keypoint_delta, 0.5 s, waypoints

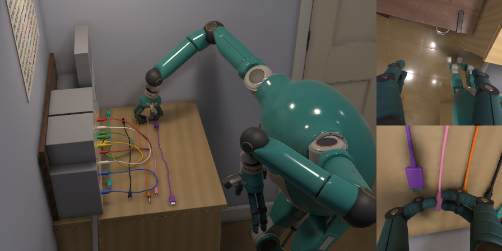R -190 1304 1863, -18 98 12, -96 -15 -23, 7, tips 0 -13 128, 12 12 131, -12 11 131. L 155 1044 1063, 0 100 0, -32 0 95, 126, tips 0 75 145, 12 -74 147, -12 -74 147. Base. Camera 1305, -1 58 81, 100 1 0

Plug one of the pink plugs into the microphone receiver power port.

R499504499494499500507501503t500520484i500481488m500482487 L499500500 B500500500
